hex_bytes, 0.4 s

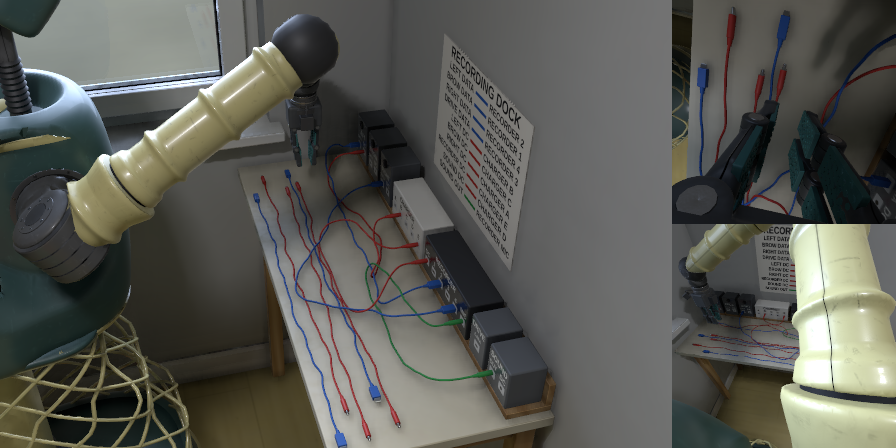R -77 1025 1710, 0 100 0, 98 0 20, 23. Base. Camera 1904, 0 59 81, 100 0 0

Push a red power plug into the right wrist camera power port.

8967BAAAD8017FD753CC5800800800
